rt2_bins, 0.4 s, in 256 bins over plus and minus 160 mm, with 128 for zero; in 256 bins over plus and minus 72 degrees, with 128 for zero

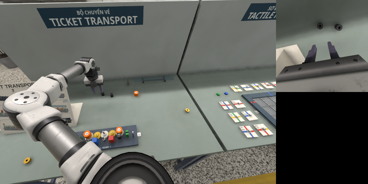R 816 203 920, -1 -1 -100, 0 -100 1, 38. Base. Camera 250 -10 1470, 69 -9 -72, -12 -99 0

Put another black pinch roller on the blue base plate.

0 160 124 107 128 128 128 167 128 128 128
